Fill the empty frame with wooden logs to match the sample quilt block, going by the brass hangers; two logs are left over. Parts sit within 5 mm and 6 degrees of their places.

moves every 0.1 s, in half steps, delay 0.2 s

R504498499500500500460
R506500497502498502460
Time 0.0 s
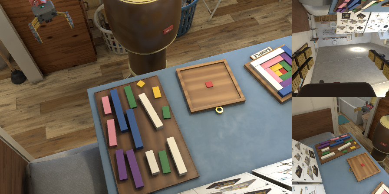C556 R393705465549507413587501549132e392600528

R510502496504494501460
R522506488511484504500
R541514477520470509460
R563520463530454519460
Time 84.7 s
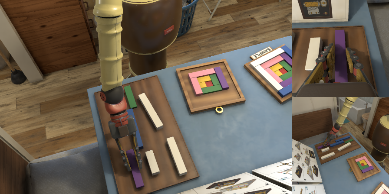C556 R471754341522570432405500470028e466614441

R505450507500502500500
R512452512500506500500
R528460524498516500500
R547472539500524500500
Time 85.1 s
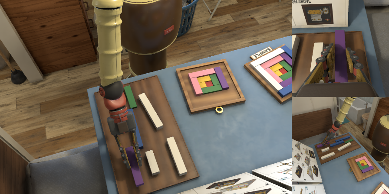C556 R472746341521570432405500470028e467607443

R559484551500530500500
R564492554500532500500
R562498557500532500500
R564498556500534500500
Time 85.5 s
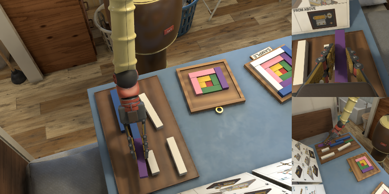C556 R478740346513570430402500482028e477600449

R566498558500536500500
R569498562500538500500
R578498568500542500500
R590498576500548500500
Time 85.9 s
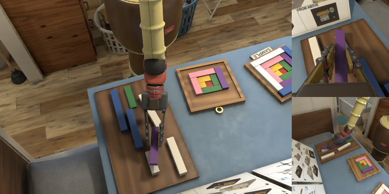C556 R493740359493570429401500510028e493597455

R597498585500552502500
R600498591500554502500
R602498593502556500500
R604498592502556498500
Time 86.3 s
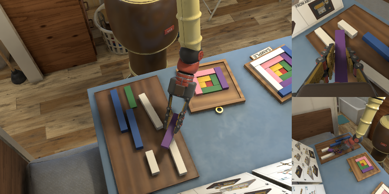C556 R511740375470570435409500542028e516595458

R605500594500558500500
R605502594500558500500
R605506594502556500500
R602508589502554498500
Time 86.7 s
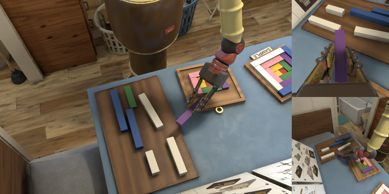C556 R532740394447570452433500574028e540598465

R588512577502548498500
R569514560500538500500
R543514540500528500500
R522512521500516498500
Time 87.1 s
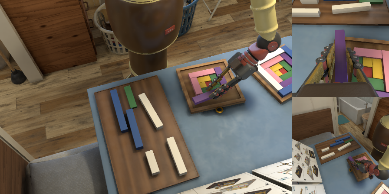C556 R553742413433570475465500594028e556606471

R507508507500508498500
R498506502
hold
hold
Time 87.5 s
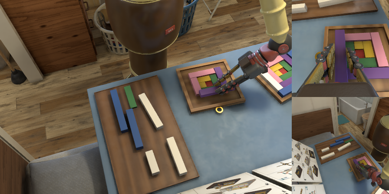C556 R560745419430570484478500598028e561611471

Re516504485
hold
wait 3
R495498497
R493498497
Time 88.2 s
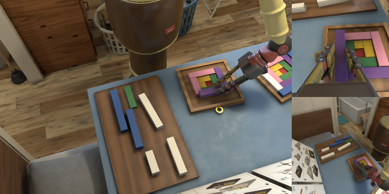C556 R560746419430570485479500598028e561612471

hold
hold
hold
R491504497
R487512496
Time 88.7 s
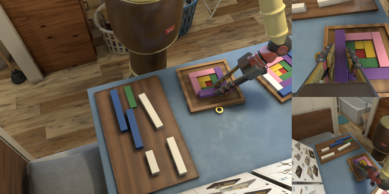C556 R559746418430570485479500598028e561612471

R488520498
R494522499
R496518503
R497512507
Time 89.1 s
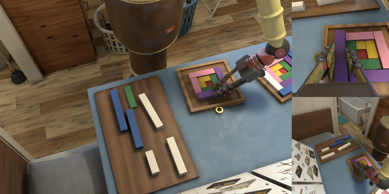C556 R558749418430570485479500598028e561614469

R497506507
R497504505
hold
hold
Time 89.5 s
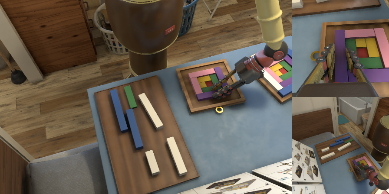C556 R558752419430570485479500598028e562617469

hold
R496496501500500500512
hold
hold
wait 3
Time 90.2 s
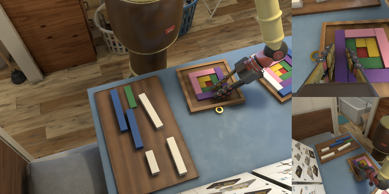C556 R558753419430570485479500598028e562617469

hold
hold
R498492500
R498480500
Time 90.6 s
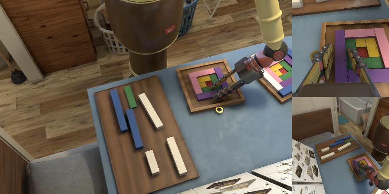C556 R558753419430570485479500598040e562617469

R498462500
R496446501
R496452501
R496472501
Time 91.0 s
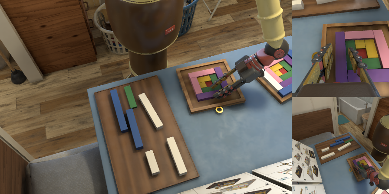C556 R558749419430570485479500598040e561614470

hold
R498496498500500500504
R493478495504498501500
R488452488506494501500
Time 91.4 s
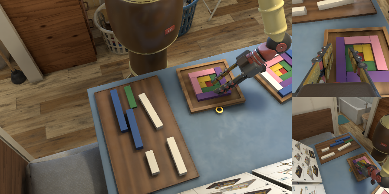C556 R558743419430570485479500598040e560609471

R480446475504484501500
R470458462502474500500
R461478448491462495500
R459488438478452489500
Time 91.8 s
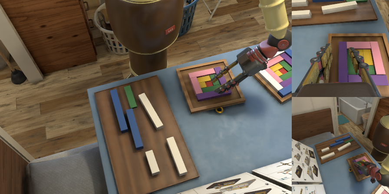C556 R557737416430570484475497597044e557604471

R462496443473450482500
R470496452474452476500
R473496458475454474500
R475496461481458471500
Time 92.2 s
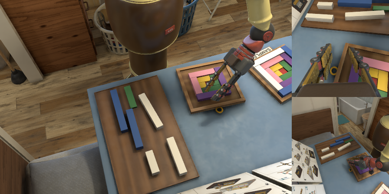C556 R548733404445570455445510583044e548594473

R478498463487462470500
R478498465491462469500
R476498467493464473500
R477498469498466478500
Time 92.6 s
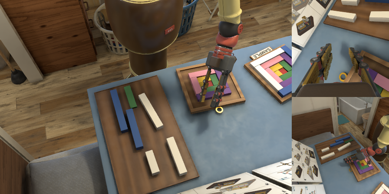C556 R544733395477571433428534561044e534588475

R478498467503468481500
R478498467507470483500
R472496464513470494500
R462498456520468509500
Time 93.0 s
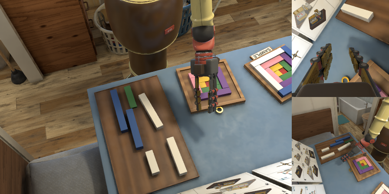C556 R540734388506571430422547541044e517588474

R459496446526466522500
R456498444530468532500
R457496446534468535500
R455498449538466532500
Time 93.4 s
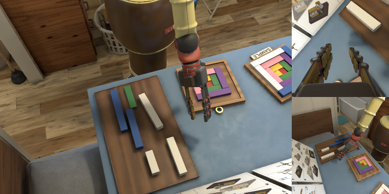C556 R533734379517581444412538528044e506588469

R457496446541464526500
R455500451538464522500
R462504454535464518500
R464514455531464515500
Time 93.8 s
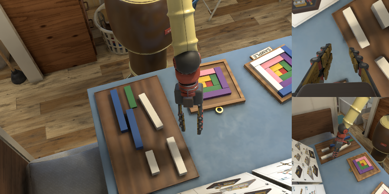C556 R524734367508595471401511511044e503591456

R466520453524464510500
R469528458517468507500
R474532468511474504500
R483532481504482501500
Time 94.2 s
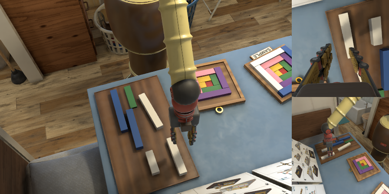C556 R516738356501600495401500485044e501605443

R490528491
R498522498496496501500
R500514500
R500508502
